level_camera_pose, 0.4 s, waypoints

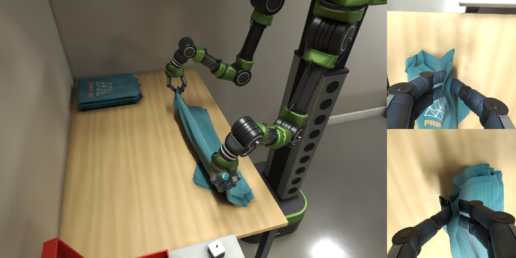R -75 741 1195, 8 100 3, 99 -8 8, 1, tips 0 -6 145, 12 13 147, -12 11 146. L 113 749 602, 8 100 3, -97 8 -22, 0, tips 0 5 146, 12 -13 146, -12 -12 146. Base. Camera 1716, 1 64 77, 100 -1 0
R481685549508600503599492508001t500500500i500500500m500500500 L528687400508600503403508478000t500500500i500500500m500500500 B500500500

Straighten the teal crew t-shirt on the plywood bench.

R465705543523597507597477507000t500532478i500472486m500474486 L513706396523597507406524477000t500466475i500527486m500527486
